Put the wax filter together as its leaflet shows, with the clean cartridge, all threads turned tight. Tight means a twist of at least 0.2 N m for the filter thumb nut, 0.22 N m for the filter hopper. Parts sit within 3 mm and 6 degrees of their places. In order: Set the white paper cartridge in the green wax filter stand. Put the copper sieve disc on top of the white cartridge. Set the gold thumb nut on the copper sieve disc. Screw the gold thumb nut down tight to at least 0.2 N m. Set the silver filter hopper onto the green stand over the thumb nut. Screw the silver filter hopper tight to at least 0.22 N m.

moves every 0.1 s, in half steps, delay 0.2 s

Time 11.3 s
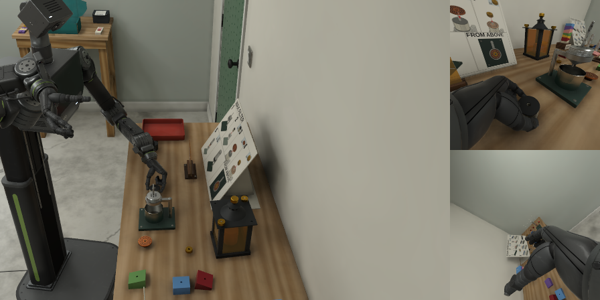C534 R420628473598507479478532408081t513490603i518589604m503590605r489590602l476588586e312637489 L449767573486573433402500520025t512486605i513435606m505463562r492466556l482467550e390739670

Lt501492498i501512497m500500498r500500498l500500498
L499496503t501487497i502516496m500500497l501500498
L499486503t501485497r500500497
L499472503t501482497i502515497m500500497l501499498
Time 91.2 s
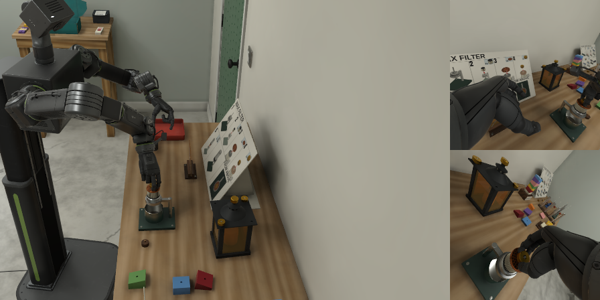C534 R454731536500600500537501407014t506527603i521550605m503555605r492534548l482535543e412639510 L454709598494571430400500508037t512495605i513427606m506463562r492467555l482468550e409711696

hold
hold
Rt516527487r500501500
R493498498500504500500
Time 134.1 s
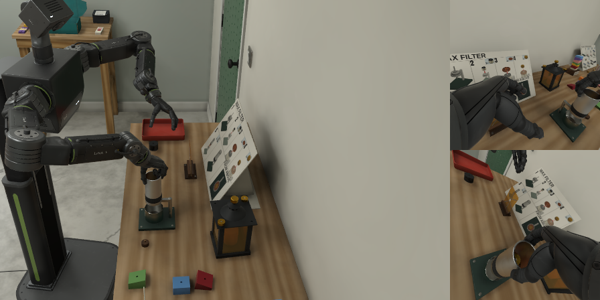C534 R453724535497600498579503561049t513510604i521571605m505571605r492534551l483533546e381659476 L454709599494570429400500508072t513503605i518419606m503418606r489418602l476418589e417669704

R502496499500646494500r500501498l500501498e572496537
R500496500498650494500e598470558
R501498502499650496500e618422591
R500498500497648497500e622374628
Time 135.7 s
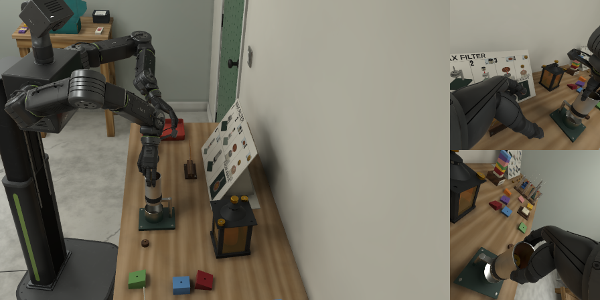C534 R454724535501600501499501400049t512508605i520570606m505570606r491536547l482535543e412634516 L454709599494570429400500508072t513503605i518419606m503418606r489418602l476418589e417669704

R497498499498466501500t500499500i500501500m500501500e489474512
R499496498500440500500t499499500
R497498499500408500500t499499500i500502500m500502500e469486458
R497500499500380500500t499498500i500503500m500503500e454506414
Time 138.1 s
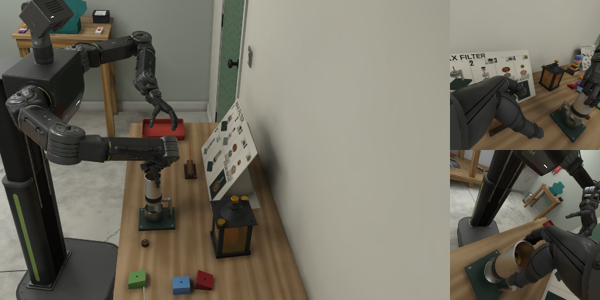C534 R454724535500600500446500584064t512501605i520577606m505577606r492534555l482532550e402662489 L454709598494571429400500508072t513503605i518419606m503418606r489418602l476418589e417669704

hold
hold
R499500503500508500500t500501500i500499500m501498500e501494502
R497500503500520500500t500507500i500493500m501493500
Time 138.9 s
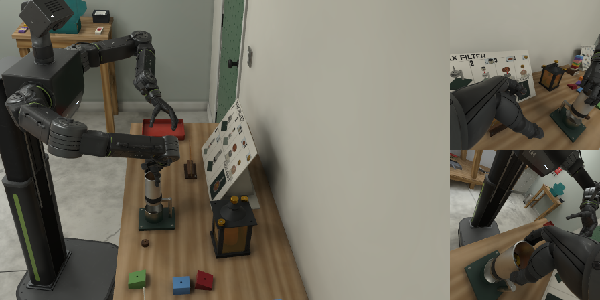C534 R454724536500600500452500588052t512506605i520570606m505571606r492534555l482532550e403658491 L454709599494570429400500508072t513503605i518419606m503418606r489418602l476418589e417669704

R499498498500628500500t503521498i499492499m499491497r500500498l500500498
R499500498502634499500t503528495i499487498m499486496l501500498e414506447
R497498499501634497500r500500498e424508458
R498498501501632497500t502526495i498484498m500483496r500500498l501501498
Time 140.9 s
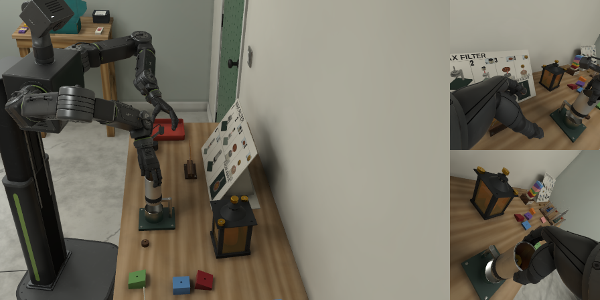C534 R454725536500600501542501409048t507509604i522569606m506570605r492536547l482535543e407639503 L454710599494570429400500508072t513503605i518419606m503418606r489418602l476418589e417669704

hold
Rt513528495
hold
R496496499499504498500t515529494i495487498
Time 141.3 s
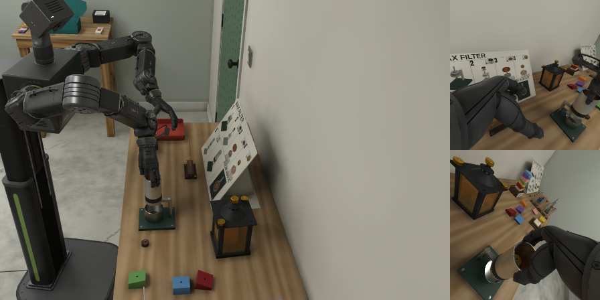C534 R454725535500600501528501404048t507508604i522568606m505570605r492536547l482535543e410635511 L454709599494570429400500508072t513503605i518419606m503418606r489418602l476418589e417669704

hold
hold
R497496499500504500500t516529494
hold
hold
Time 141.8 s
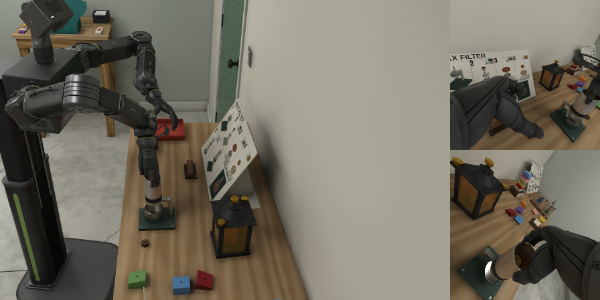C534 R454725535501600500528500404048t508508604i522569606m505570606r492536547l482535543e410635511 L454709599494570429400500508072t513503605i518419606m503418606r489418602l476418589e417669704

R495498498500514500500e508494516
R495498498500524500500e511486532
R496496499498532501500t515529494i495486498e513480544
R500498500500532500500e512482547
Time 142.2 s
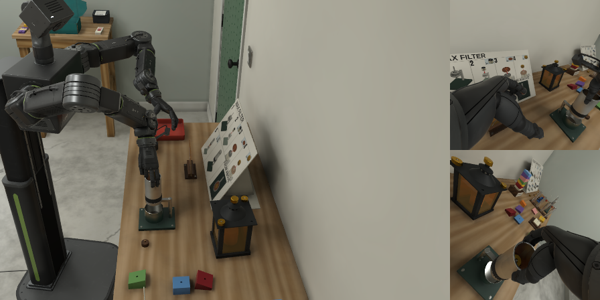C534 R454725535500600501525501403049t510508605i521569605m505569606r492536547l482535543e410635511 L454709599494570429400500508072t513503605i518419606m503418606r489418602l476418589e417669704

R502498499500524500500
hold
Rt517530493m499486496
hold
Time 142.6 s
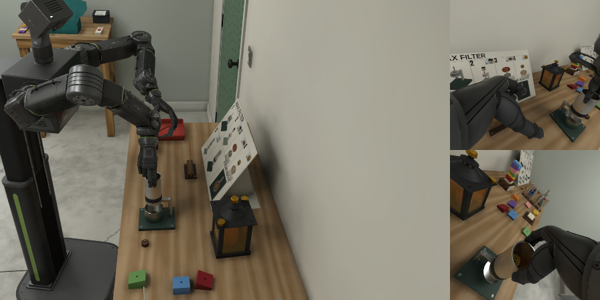C534 R453724535500600500512500401049t509508604i519569605m506569606r492536547l482535543e411631517 L454709599494570429400500508072t513503605i518419606m503418606r489418602l476418589e417669704

hold
R500496500t510515499i499493500m499493499
Rt499500500i501500500m500500501
R500494500t500499500i500501500m500501500
R500492500t501499500i499502500m500501500
R498482501t501499500i499502500m500502499
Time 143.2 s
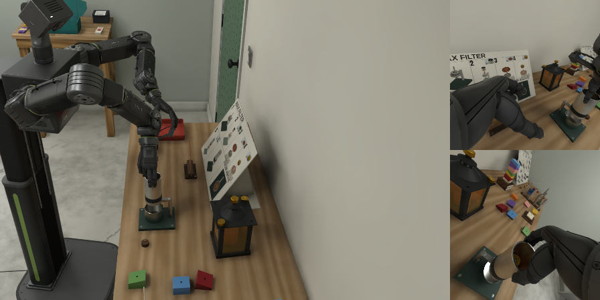C534 R453724535500600500511500401052t508506604i520570606m506570606r492536547l482535543e411631518 L454709599494570429400500508072t513503605i518419606m503418606r489418602l476418589e417669704

R497468499t501498500i500503500m500502500
R495450491499502498500t502492500i500508500m500508500r500500501l500500501
R492438477501500496500t503491500i500510500m500510500r500498505l501498503
R488444451505494484500t503494500i500507500l500498504
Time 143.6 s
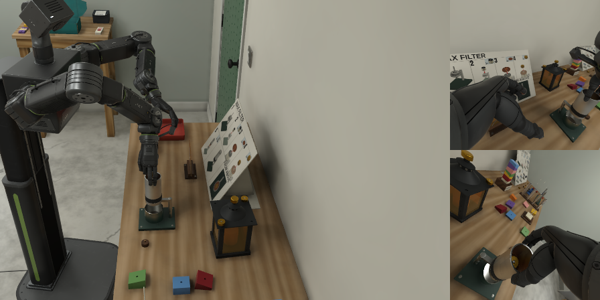C534 R454721535500600500509500400057t509504604i519573606m506573606r492536547l482535543e410630518 L454709599494570429400500508072t513503605i518419606m503418606r489418602l476418589e417669704

R482460424508488474500m499503499r500499503l500499502e423498393
R477476400511484465500r500500502l500500501e403536351
R475488388512482460500l500500501e383576329
R473494383511482458500r500499502e364612329
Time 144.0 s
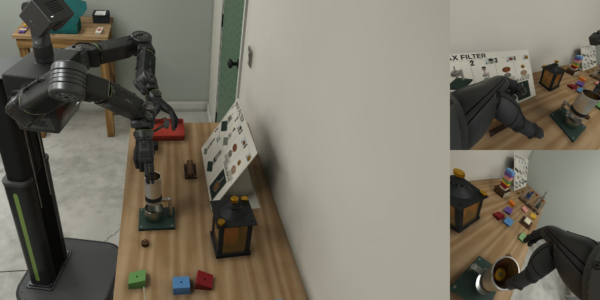C534 R452713527509600503513502401073t512496604i520582606m505582605r492534552l482533547e402626510 L454709599494570429400500508072t513503605i518419606m503418606r489418602l476418589e417669705

R473496383511482458500t501501500r500500502l500500501e343640344
R473494384511482458500r500500502l501500503e323672366
R473496384511482458500e314698401
R475496384510482456500e313706441
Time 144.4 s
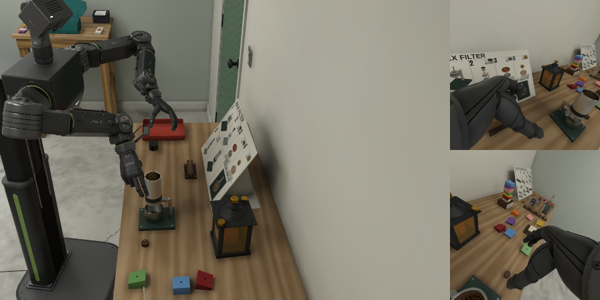C534 R449711509530595512524505403072t512497604i520582606m505581605r492534554l482533548e381640482 L454709598494570429400500508072t513503605i518419606m503418606r489418602l476418589e417669704

R474498380510484456500e322682480
R473496378510484456500e336644509
R471496377509484459500e357600526
R473494391507486464500
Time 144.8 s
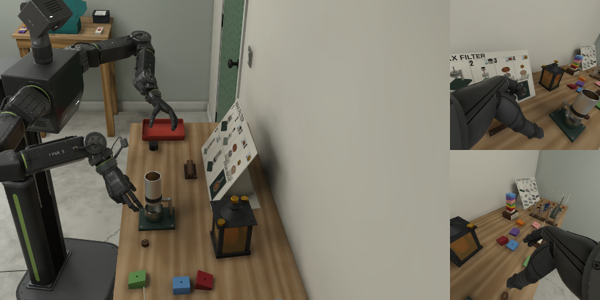C534 R447711492549584523536505407072t513497604i520582606m505581605r492534555l482533550e352671470 L454709598494571429400500508072t513503605i518419606m503418606r489418602l476418589e417669704

R479494414505490471500
R486496448502494480500
R493498473
hold
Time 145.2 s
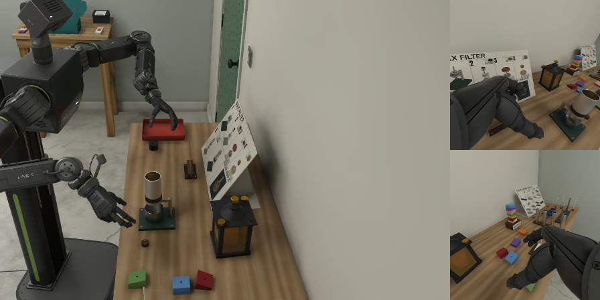C534 R443710475561573531543502410072t513497604i520582606m505581605r492534555l482533550e332685474 L454709598494571429400500508072t513503605i518419606m503418606r489418602l476418589e417669704

hold
hold
hold
hold
hold
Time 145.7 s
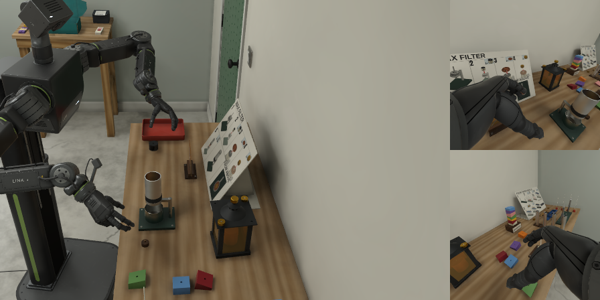C534 R443710473563571531544500410072t513497604i520582606m505581605r492534555l482533550e329686475 L454709598494571429400500508072t513503605i518419606m503418606r489418602l476418589e417669704

R498498507
hold
hold
hold
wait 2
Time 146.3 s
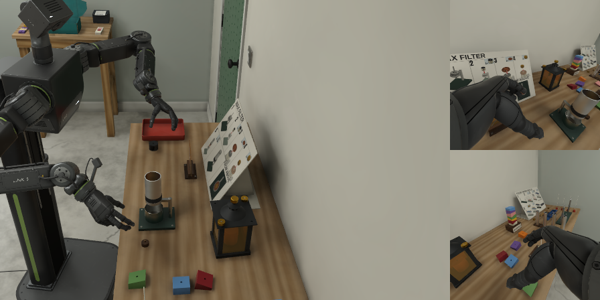C534 R443710473563571531544500410072t513497604i520582606m505581605r492534555l482533550e329686475 L454709598494571429400500508072t513503605i518419606m503418606r489418602l476418589e417669704

hold
hold
hold
hold
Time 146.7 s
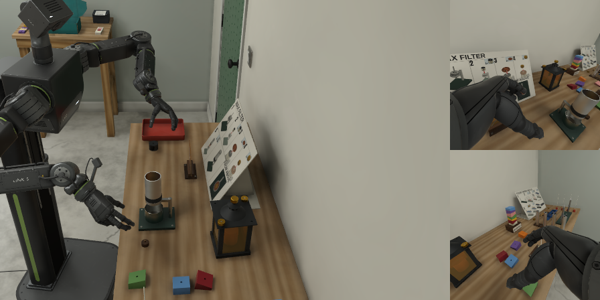C534 R443710473563571531544500410072t513497604i520582606m505581605r492534555l482533550e329686475 L454709598494571429400500508072t513503605i518419606m503418606r489418602l476418589e417669704

hold
hold
hold
hold
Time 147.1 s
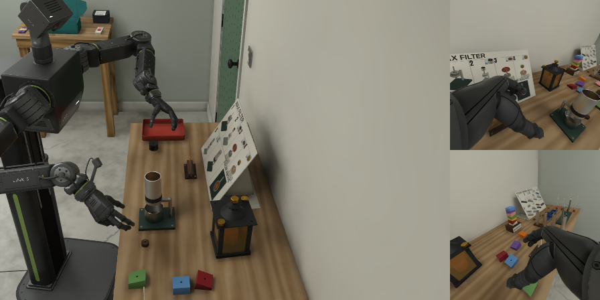C534 R443710473563571531544500410072t513497604i520582606m505581605r492534555l482533550e329686475 L454709598494571429400500508072t513503605i518419606m503418606r489418602l476418589e417669704

done
